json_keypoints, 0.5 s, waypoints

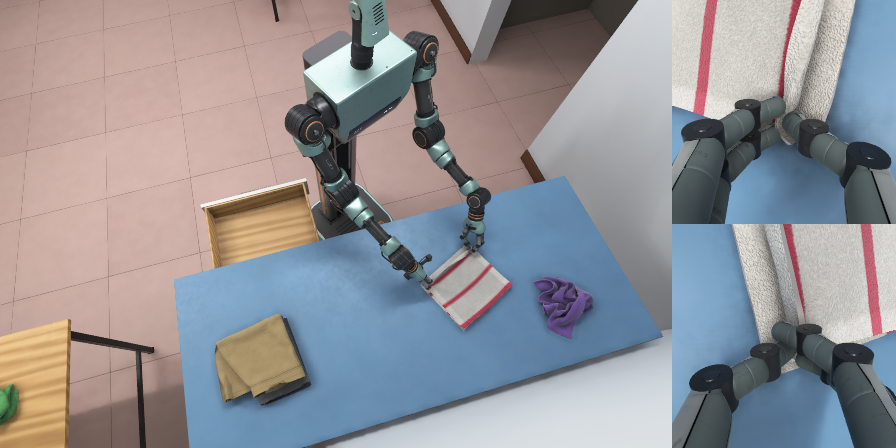R 608 -106 828, 45 32 -83, 89 -16 42, 0, tips 0 1 143, 12 -1 146, -12 16 145. L 623 133 829, 45 -32 -83, -89 -16 -42, 0, tips 0 7 145, 12 -7 147, -12 -7 147. Base. Camera 717 -598 2301, -33 23 -91, 63 78 -4
{"right": {"points": [553.9, -144.4, 927.9, 599.4, -104.7, 823.8, 617.3, -107.9, 832.3], "thumb": [0.0, 0.8, 143.3], "index": [11.5, -0.6, 146.1], "middle": [-11.5, 15.7, 145.1]}, "left": {"points": [569.0, 171.2, 929.4, 613.6, 130.9, 825.1, 631.5, 134.1, 833.4], "thumb": [0.0, 7.4, 144.7], "index": [11.5, -7.0, 147.2], "middle": [-11.5, -7.1, 147.3]}, "base": [0.0, 0.0, 0.000]}

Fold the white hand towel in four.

{"right": {"points": [571.6, -148.4, 934.1, 601.2, -108.6, 824.4, 620.1, -110.9, 830.5], "thumb": [0.0, 9.6, 138.4], "index": [11.5, -10.2, 140.9], "middle": [-11.5, 10.3, 143.1]}, "left": {"points": [586.5, 168.0, 935.2, 614.9, 128.5, 825.0, 634.2, 130.7, 831.1], "thumb": [0.0, -5.0, 138.6], "index": [11.5, 5.0, 142.1], "middle": [-11.5, 5.7, 141.5]}}
